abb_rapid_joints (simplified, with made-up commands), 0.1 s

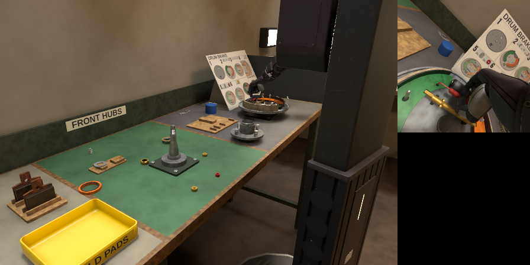R joints 42 70 -72 105 37 -36 46, 470 -294 75, 4 0 -100, 98 18 3, 2, tips 14 26 91, 16 44 92, 6 37 54, -9 35 49, -18 34 44. Torso joints 789. Base. Camera -380 765 412, 72 -59 -36, -64 -77 0
MoveAbsJ [41.9,69.9,-71.7,105.0,37.3,-36.3,45.5], v10, fine, tool0;
g_MoveTo 1.8;
Set_thumb [14.3,26.5,90.6];
Set_index [15.7,44.3,92.2];
Set_middle [5.6,37.5,54.3];
Set_ring [-8.8,34.7,48.6];
Set_little [-18.1,34.1,43.9];
Set_torso [788.5];
Set_base [0.0,0.0,0.0];

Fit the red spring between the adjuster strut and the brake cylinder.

MoveAbsJ [41.5,69.6,-71.7,104.4,36.9,-35.8,45.7], v30, fine, tool0;
g_MoveTo 0.0;
Set_thumb [15.4,31.1,88.5];
Set_index [16.9,39.6,88.8];
Set_middle [5.6,37.5,54.2];
Set_ring [-8.9,34.8,48.5];
Set_little [-17.8,34.1,43.8];
